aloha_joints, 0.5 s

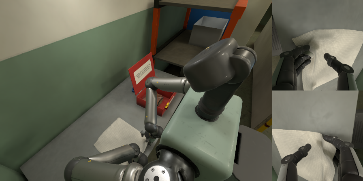R joints 68 10 -133 116 -70 -60 25, 315 -104 40, 40 -5 -92, -92 0 -40, 35, tips 0 -27 145, 23 25 147, 0 25 147, -23 25 147. L joints 65 21 -129 119 -54 -68 1, 312 104 39, 41 -3 -91, 91 0 41, 34, tips 0 27 145, 23 -30 147, 0 -25 146, -23 -27 147. Torso joints 889. Base. Camera 91 324 1016, 43 -59 -69, -81 -58 -1
[1.129, 0.370, -2.252, 2.079, -0.950, -1.181, 0.017, 0.27, 0.000, 0.027, 0.145, 0.023, -0.030, 0.147, 0.000, -0.025, 0.146, -0.023, -0.027, 0.147, 1.195, 0.173, -2.314, 2.030, -1.230, -1.052, 0.431, 0.28, 0.000, -0.027, 0.145, 0.023, 0.025, 0.147, 0.000, 0.025, 0.147, -0.023, 0.025, 0.147, 0.889, 0.000, 0.000, 0.000]

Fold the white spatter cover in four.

[1.125, 0.384, -2.218, 2.083, -0.991, -1.121, 0.033, 0.27, 0.000, 0.027, 0.145, 0.023, -0.026, 0.147, 0.000, -0.024, 0.147, -0.023, -0.025, 0.146, 1.196, 0.209, -2.296, 2.042, -1.180, -1.023, 0.348, 0.28, 0.000, -0.028, 0.145, 0.023, 0.025, 0.147, 0.000, 0.025, 0.147, -0.023, 0.025, 0.147, 0.889, 0.000, 0.000, 0.000]
